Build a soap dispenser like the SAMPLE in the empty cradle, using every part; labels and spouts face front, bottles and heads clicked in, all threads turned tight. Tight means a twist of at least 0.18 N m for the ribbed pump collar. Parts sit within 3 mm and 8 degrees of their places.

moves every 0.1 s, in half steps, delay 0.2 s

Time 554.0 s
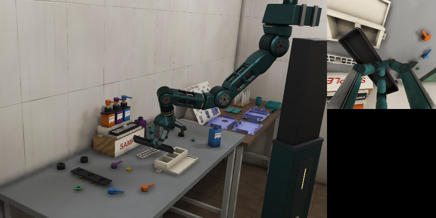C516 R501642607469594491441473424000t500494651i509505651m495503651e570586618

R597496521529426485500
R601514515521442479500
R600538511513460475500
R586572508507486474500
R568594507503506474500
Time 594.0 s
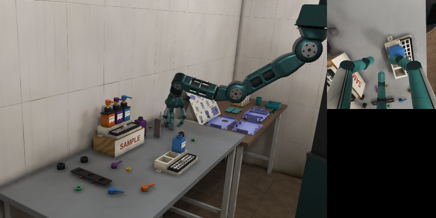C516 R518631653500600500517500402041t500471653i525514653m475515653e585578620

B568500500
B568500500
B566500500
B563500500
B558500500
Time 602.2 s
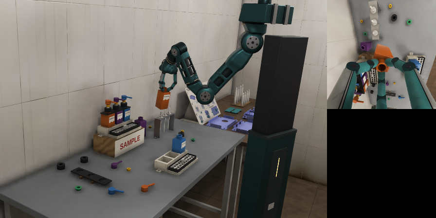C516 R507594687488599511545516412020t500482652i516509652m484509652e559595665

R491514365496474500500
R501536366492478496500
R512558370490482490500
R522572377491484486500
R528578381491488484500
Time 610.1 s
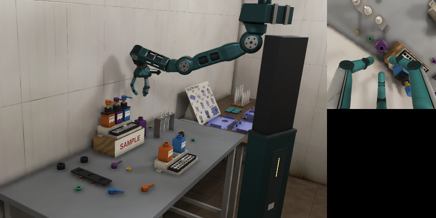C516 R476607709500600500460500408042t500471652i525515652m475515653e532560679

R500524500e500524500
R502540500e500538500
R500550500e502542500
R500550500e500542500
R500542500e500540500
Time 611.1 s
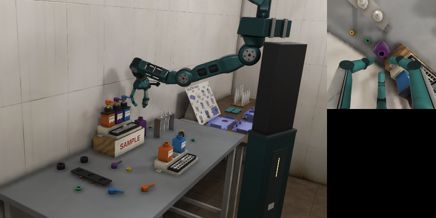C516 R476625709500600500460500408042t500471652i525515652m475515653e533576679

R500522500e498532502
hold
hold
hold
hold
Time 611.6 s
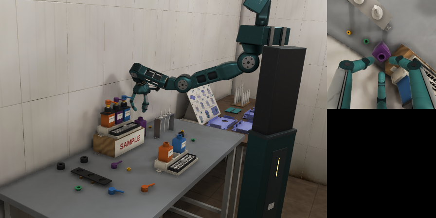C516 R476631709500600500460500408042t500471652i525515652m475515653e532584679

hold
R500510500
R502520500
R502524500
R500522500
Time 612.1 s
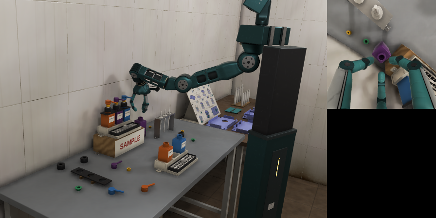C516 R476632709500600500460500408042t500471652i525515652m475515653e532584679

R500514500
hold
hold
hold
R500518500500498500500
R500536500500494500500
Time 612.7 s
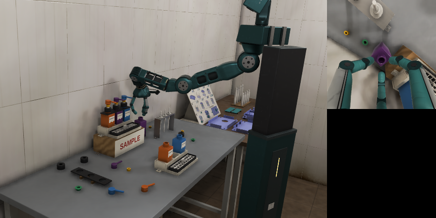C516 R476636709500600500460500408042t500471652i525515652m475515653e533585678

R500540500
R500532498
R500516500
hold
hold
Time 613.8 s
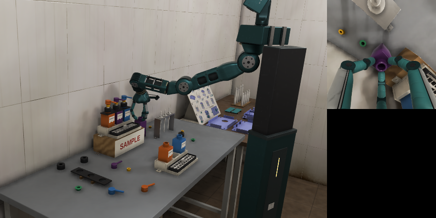C516 R476644709500600500462500407035t500474652i523513652m478513653e534587678

Rt500504500i496498500m505497500
Rt500504500i496498500m505497500
Rt500499500i496497500m501500499
Rt500510496i486492493m514492492
Rt500521489i474485482m527484481
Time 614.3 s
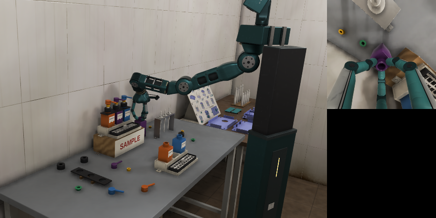C516 R476644709500600500462500407024t500479653i518510653m483510654e534587678

Rt500524487i472484480m529483479
Rt500521489i476486483m526485482
Rm526485483
hold
hold
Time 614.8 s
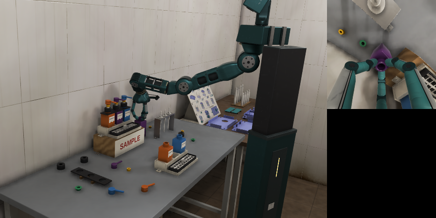C516 R476644709500600500462500407021t500480652i516509652m484509652e534587678

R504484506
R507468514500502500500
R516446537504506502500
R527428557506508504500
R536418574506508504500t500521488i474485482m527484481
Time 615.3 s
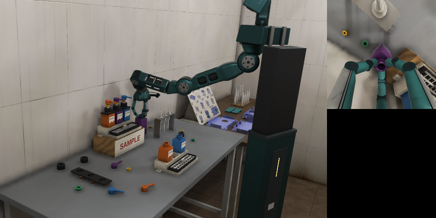C516 R477640711500600501461501408021t500480652i516509652m484509652e534587679

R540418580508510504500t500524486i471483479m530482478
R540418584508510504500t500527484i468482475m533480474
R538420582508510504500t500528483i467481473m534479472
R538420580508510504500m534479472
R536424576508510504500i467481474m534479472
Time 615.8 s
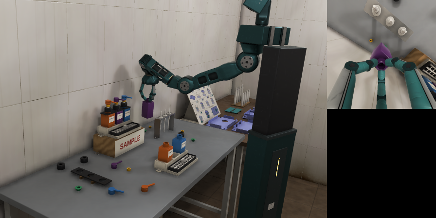C516 R486618732495600507454504412020t500481651i516509651m484509652e537588688

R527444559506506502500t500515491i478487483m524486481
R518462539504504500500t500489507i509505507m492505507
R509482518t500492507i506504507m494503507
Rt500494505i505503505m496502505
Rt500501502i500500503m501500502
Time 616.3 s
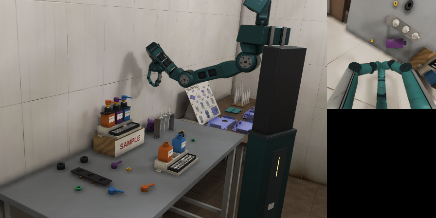C516 R494602747493599513448507415001t500489649i508504648m493504649e538581698

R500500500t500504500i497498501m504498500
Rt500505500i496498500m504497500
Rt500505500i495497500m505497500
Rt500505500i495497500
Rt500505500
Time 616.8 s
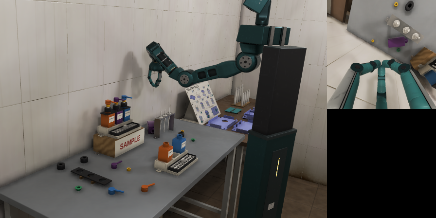C516 R494602748493599513448508415002t500489652i509505653m493504653e538581699

R500502498500498500500t500504499i497498498m503498498
R498514494498488498500t500492501i507504500m493504500
R496532490498476494500t500471502i525514501m475514501
R493558482497456488500t500461500i536521499m463521499
R487580473493438486500t500470498i532518498m467519498
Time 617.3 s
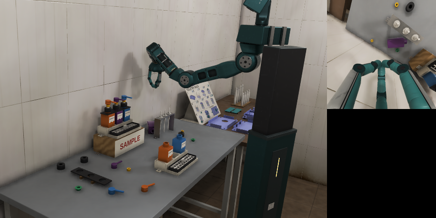C516 R494605747494599512453508412006t500488654i510506654m491505654e539582698

R485594469491428486500t500480497
R486600467491424486500
R488600467489424487500m497502500
R487598469487426489500
R489596473486432493500
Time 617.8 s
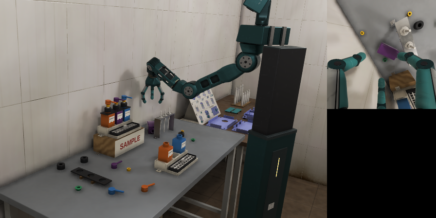C516 R491628739503600503513503401087t500448653i545526652m455526652e544596693

R491590476488442495500
R493568484492462498500
R496544492494480500500
R500520498
hold
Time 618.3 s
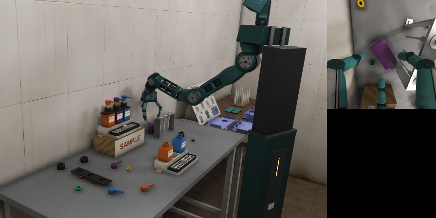C516 R488649733510599497559491420088t500447652i545526652m454526653e550604691

hold
R502518500
R502538498
R504550498500498500500
R504550498
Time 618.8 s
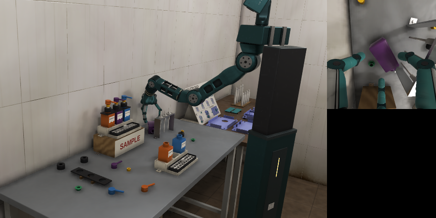C516 R489654733510599496560491421088t500447652i545526652m454526653e551605691

R506542498
R504530498
R502516500
hold
hold
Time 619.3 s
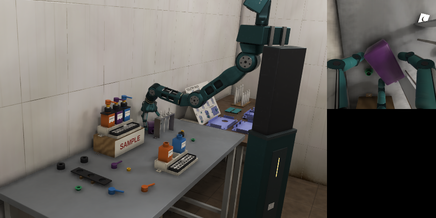C516 R490664732510599496561491421088t500447652i545526652m454526653e553607690

Rt500503500i497499500m502499500
R500500500t500505500i496497500m504498500
Rt500505500
Rt500505500i496497500m504498500
Rt500505500i496498500m504497500
Rt500505500i496498500m504497500
Rt500505500i496498500m504497500
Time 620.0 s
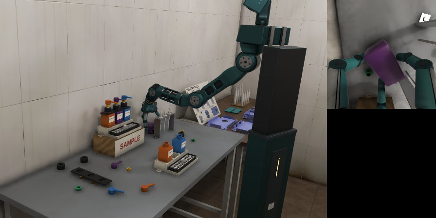C516 R490665732509599496561491421079t500453653i541524652m458524653e554607690

Rt500505500i500500501m505497500
Rt500500499
Rt500499500m505497500
Ri499500500m505497500
hold
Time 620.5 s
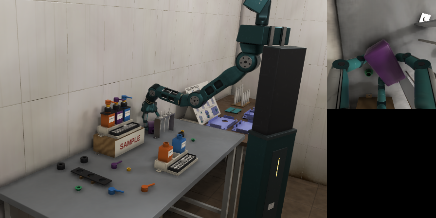C516 R490665732509599496561491421070t500458653i540523653m463521653e553607690

Rm505497499
Ri499500499m506497499
hold
Ri499500500
Ri499500500m505497500
Ri499500500
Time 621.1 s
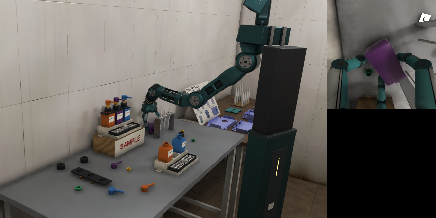C516 R490665732509599496561491421069t500457653i542524653m468519653e553607690

Ri500500499m505497500
Rm506497499
Rm506496499
Ri499500500m506496499
Ri499500500
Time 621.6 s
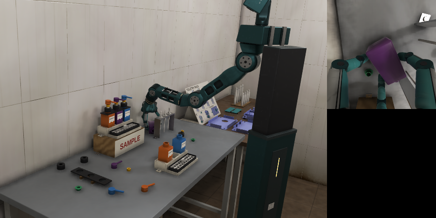C516 R490665732509599496561491421069t500457653i544526652m471517653e554607690

Ri499500500m506497499
Ri499500500m506497499
Ri499500500m506497499
Ri499500500m506497499
Ri499500500m506497499
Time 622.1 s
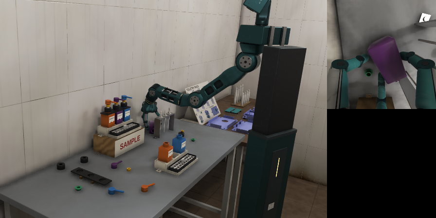C516 R490665732509599496561491421068t500457653i547527652m474515653e554607690

Ri499500500m506497499
Ri499500500m506497499
Ri499500500m506497499
Ri499500500m506497499
Ri499500500m506497499
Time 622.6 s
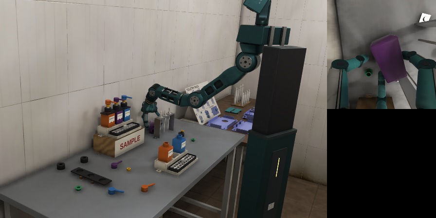C516 R490665732509599496561491421068t500457653i550529652m478513653e554607690

Ri499500500m506496499
Rm506496499
Ri499500500m506496499
Rm506496499
Rm507496499
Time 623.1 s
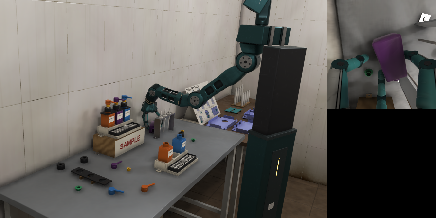C516 R490665732509599496561491421067t500457653i553531652m482510653e554607690

Ri499499501m507496499
Rm507496499
Ri499499501m507496499
Ri499500500m507496498
Ri499500500m508496498
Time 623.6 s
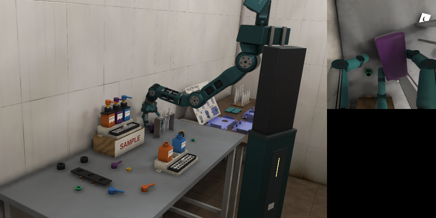C516 R490665732509599496561491421066t500457653i556532652m487508654e554607690

Rt500503499i496498500m506496496
Rt500509498i487493501m511494493
Rt500514497i480488501m516491489
Rt500512497i478487500m516491489
Rt500509498i477487500m517490490
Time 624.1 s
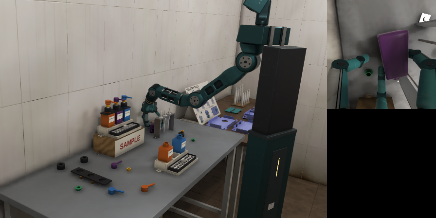C516 R490665732509599496561491421061t500460652i558534652m493504652e554607690

hold
Rm514492491
hold
hold
hold
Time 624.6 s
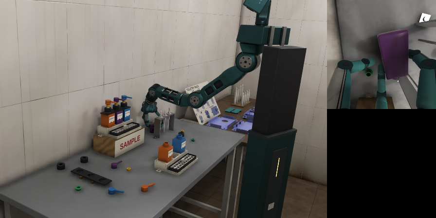C516 R490665732509599496561491421047t500474649i558533652m498501651e554607690

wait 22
R496494502
R492486506
R488476507
R490474508
R494482504
R498492502
hold
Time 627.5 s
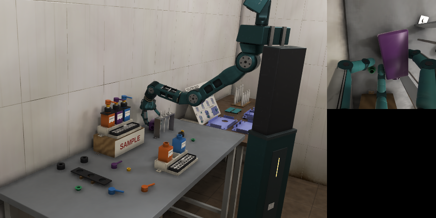C516 R487661733509599496561491421047t500474649i558533652m498501651e551605691

hold
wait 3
R500498500
R500488500e500490498
R500472500e500474498
R500458500e500462498
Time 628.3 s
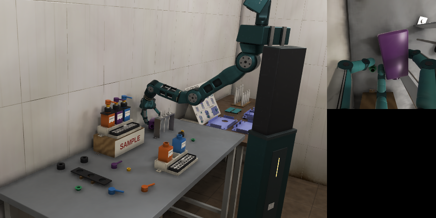C516 R487659734510599496561491421047t500474649i558533652m498501651e551604692

R502450498e500458500
R502450498e500458500
R500454500e500458500
R500460500e498458500
R500460500e500458500
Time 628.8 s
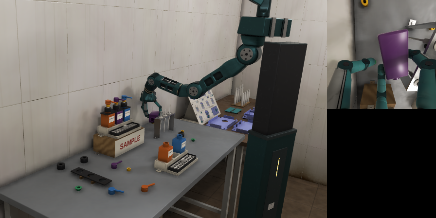C516 R487648734509599496561491421047t500474649i558533652m498501651e551595692

R500460500e500458500
R500458500e500458500
R500458500e500458500
R500460500e500458500
R500464500e500460498
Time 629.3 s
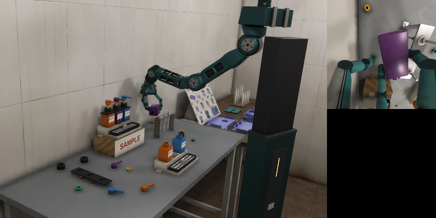C516 R487637734509599496561491421047t500474649i558533652m498501651e551584692

R500476500e500464498
R502490500
hold
hold
hold
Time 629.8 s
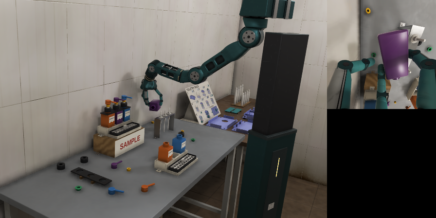C516 R487630734509599496561491421047t500474649i558533652m498501651e551575692

hold
hold
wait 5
R505492482502506500500
R510484460502512502500
R517474431504518504500
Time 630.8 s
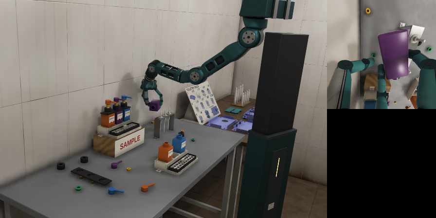C516 R487630733509599496560491421047t500474649i558533652m498501651e551575692

R523464407506526506500
R525458391506528506500
R528458387504528506500
R527464389502528504500
R527476393500526502500
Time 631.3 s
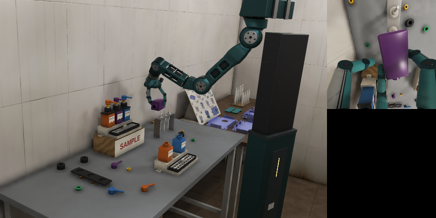C516 R492622712503600499543498410047t500474649i558533652m498501651e557585679

R523508405498522500500
R520546417498518498500
R517580433496514496500
R513600445492512494500
R510608452492510494500
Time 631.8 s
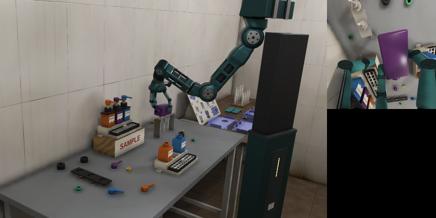C516 R499624686500600499524499403047t500474649i558533652m498501651e562591666

R510610454494510494500
R510606456494508496500
R510596460494506498500
R507574472496504498500
R503546488
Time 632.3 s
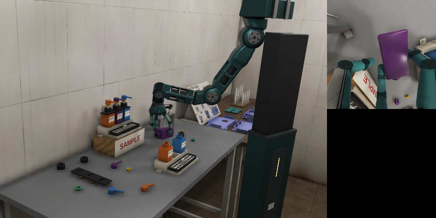C516 R502653673506600493515493401047t500474649i558533652m498501651e567594661

R500520496
hold
hold
hold
R500500500500502500500
hold
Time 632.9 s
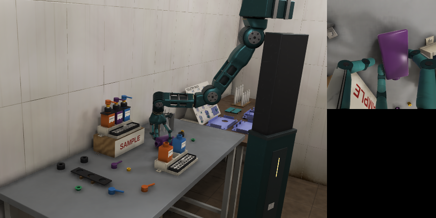C516 R502662671506600492513491401047t500474649i558533652m498501651e566593660

hold
hold
R502508500
R502514500
R502514500
R500508502t500499500m512493491
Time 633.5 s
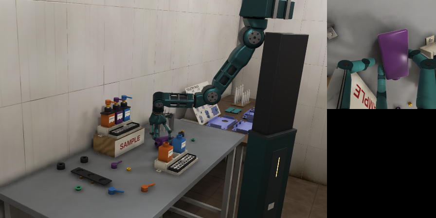C516 R502662671506600492512491401047t500474649i558533652m498501651e566593660

R500504502t500490503i483490501m497502500
R498502500t500471505i494497501m466520506
Rt500464503i502501501m446531503
Rt500468501i506504500m450529500
Rt500482499m466520495
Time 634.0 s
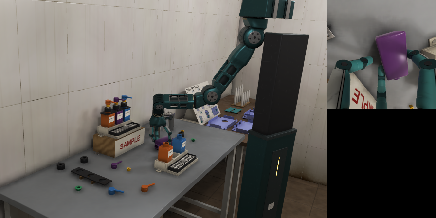C516 R502665671506600492512491401058t500463652i554531653m490506653e566593660

Ri503502499m486508496
hold
hold
hold
hold
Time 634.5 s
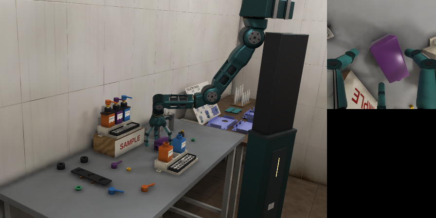C516 R502665671506600492513491401122t500431653i560535653m440535652e566593660

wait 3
R502488500500498500500
R500474496500496500500
R497464480502486502500
R496460460504472506500t500505500i497499500m503498500
R495466436506456508500t500510500i493496500m508495500
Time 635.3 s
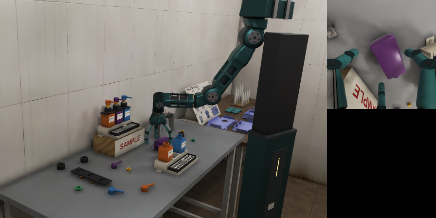C516 R502661670506600492515491401122t500431653i560535652m440535652e567593660

R494476424508448508500t500513500i489494500m511494500
R493486436508456506500t500509500i489494500m511494500
R496494458506470504500i489494500m511494500
R497498480502486502500t500502500i489494500m511494500
Rt500504500i489494500m511494500
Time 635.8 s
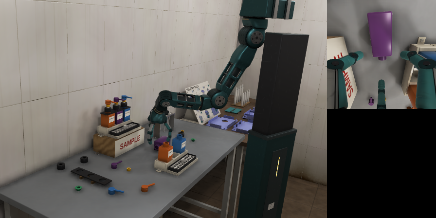C516 R500654654501600500551500414096t500444653i549528652m451528652e573596654

Rt500506500i490494500m510494500
Rt500508500i490494500m510494500
Rt500511500i490494500m510494500
Rt500512500i491495500m509495500
Rt500512500i496497500m504498500
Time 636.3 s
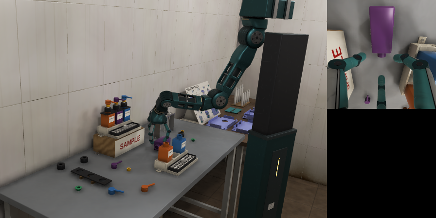C516 R500654653500600500554500416068t500451653i534520652m466520652e574597653

Rt500513500i496498500m503498500
R500502500t500506498i492496498m507496498
R500502498500498502500t500501500i499500500m500500501
R500502498t500501500i499500500m500500501
Rt500511497i490494496m510494496
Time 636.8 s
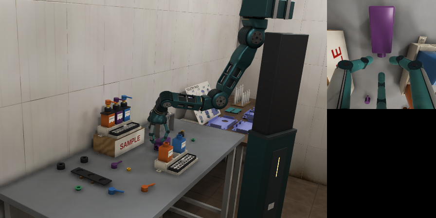C516 R500655653500600500554500416043t500468652i524514652m475514652e574597653

Rt500502500i501500500m501500500
Rt500500501i502501501
Rt500497502
Rm497502501
hold
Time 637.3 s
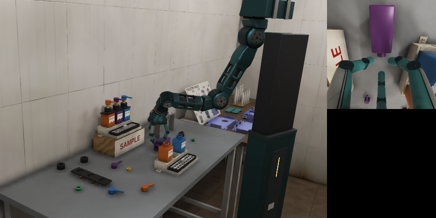C516 R500655652500600500555501416040t500470652i524514652m476514652e574597653

hold
R502512500
R502526500
R500536500
R500538500
R500534500
